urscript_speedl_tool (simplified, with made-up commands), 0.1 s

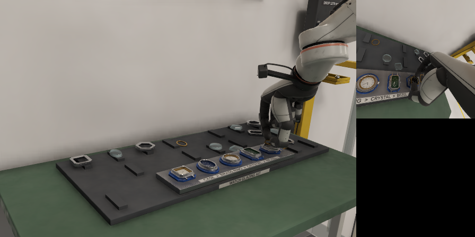R 252 326 864, 0 100 0, -12 0 99, 13, tips 24 42 155, 25 89 157, 9 64 89, -14 61 79, -31 60 72. Base. Camera 370, 2 30 95, 100 -5 0

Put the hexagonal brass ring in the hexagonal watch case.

speedl(in_tool([-0.003, 0.005, 0.018, 0.00, 0.00, 0.00]), a=5)
rq_move(255)
set_thumb([0.000, 0.000, 0.000])
set_index([0.000, 0.000, 0.000])
set_middle([0.000, 0.000, 0.000])
set_ring([0.000, 0.000, 0.000])
set_little([0.000, 0.000, 0.000])
set_base([0.000, 0.000, 0.00])
